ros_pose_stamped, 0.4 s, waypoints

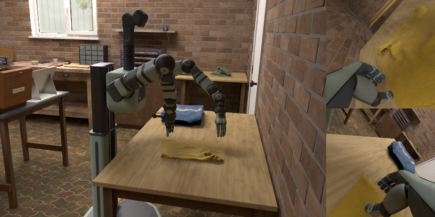R 292 -19 867, 1 -1 -100, -13 99 -1, 47, tips 13 9 105, 17 69 105, 4 68 106, -10 68 102. L 574 17 874, 1 -2 -100, -21 98 -2, 31, tips 12 -18 104, 18 -61 105, 3 -63 106, -10 -63 102. Base. Camera 596 -1590 1438, -20 94 -26, 98 21 2
right_pose: {position: {x: 0.2920, y: -0.0187, z: 0.8665}, orientation: {x: -0.067, y: 0.998, z: -0.004, w: 0.004}}
right_gripper: {position: 0.0470}
right_thumb: {thumb_x: 0.0127, thumb_y: 0.0092, thumb_z: 0.1046}
right_index: {index_x: 0.0172, index_y: 0.0694, index_z: 0.1054}
right_middle: {middle_x: 0.0035, middle_y: 0.0681, middle_z: 0.1056}
right_ring: {ring_x: -0.0101, ring_y: 0.0683, ring_z: 0.1023}
left_pose: {position: {x: 0.5737, y: 0.0172, z: 0.8742}, orientation: {x: -0.104, y: 0.995, z: -0.010, w: 0.003}}
left_gripper: {position: 0.0312}
left_thumb: {thumb_x: 0.0125, thumb_y: -0.0184, thumb_z: 0.1043}
left_index: {index_x: 0.0177, index_y: -0.0609, index_z: 0.1052}
left_middle: {middle_x: 0.0034, middle_y: -0.0635, middle_z: 0.1056}
left_ring: {ring_x: -0.0103, ring_y: -0.0627, ring_z: 0.1021}
base: {forward: 0.0000, left: 0.0000, turn_left: 0.000}

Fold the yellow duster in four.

right_pose: {position: {x: 0.2661, y: 0.0153, z: 0.8422}, orientation: {x: -0.082, y: 0.997, z: -0.001, w: 0.005}}
right_gripper: {position: 0.0342}
right_thumb: {thumb_x: 0.0127, thumb_y: 0.0167, thumb_z: 0.1046}
right_index: {index_x: 0.0172, index_y: 0.0618, index_z: 0.1054}
right_middle: {middle_x: 0.0035, middle_y: 0.0611, middle_z: 0.1056}
right_ring: {ring_x: -0.0101, ring_y: 0.0620, ring_z: 0.1023}
left_pose: {position: {x: 0.5754, y: 0.0542, z: 0.8443}, orientation: {x: -0.076, y: 0.997, z: -0.013, w: 0.003}}
left_gripper: {position: 0.0316}
left_thumb: {thumb_x: 0.0126, thumb_y: -0.0173, thumb_z: 0.1043}
left_index: {index_x: 0.0177, index_y: -0.0611, index_z: 0.1052}
left_middle: {middle_x: 0.0034, middle_y: -0.0617, middle_z: 0.1051}
left_ring: {ring_x: -0.0103, ring_y: -0.0613, ring_z: 0.1021}
base: {forward: -0.0001, left: -0.0002, turn_left: 0.000}
